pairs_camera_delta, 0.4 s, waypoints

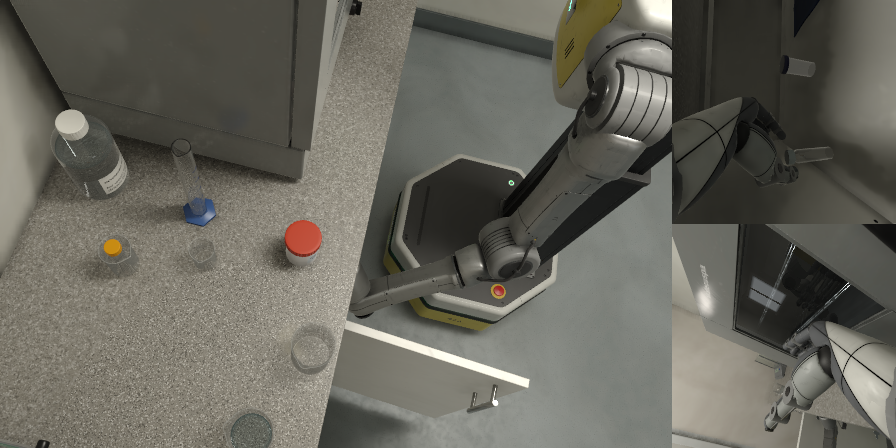R 151 -430 986, 0 88 -48, -100 2 4, 104, tips 9 -10 133, 25 112 135, 7 113 135, -11 113 131. L -160 156 1375, -62 62 48, 61 77 -21, 31, tips 13 -18 134, 16 -83 136, 7 -47 80, -11 -43 71. Camera 1455, 10 -38 -92

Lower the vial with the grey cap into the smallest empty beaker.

R: position x=+0 y=+0 z=+0 | L: position x=-31 y=+12 z=+7 grip=-4 thumb thumb_x=+0 thumb_y=-3 thumb_z=+0 index index_x=+0 index_y=+2 index_z=+0 middle middle_x=+0 middle_y=+0 middle_z=-1 ring ring_x=+0 ring_y=+0 ring_z=-1
